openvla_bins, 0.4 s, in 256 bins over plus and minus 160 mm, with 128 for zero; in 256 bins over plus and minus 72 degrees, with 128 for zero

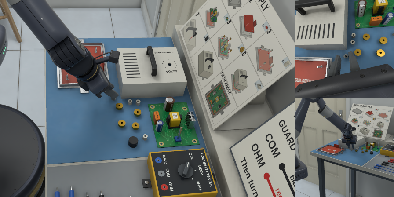R -104 -23 1138, 40 40 82, 43 71 -55, 24. Base. Camera 886, 13 -65 -74

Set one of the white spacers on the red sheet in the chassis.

130 137 141 128 128 128 55 128 128 128
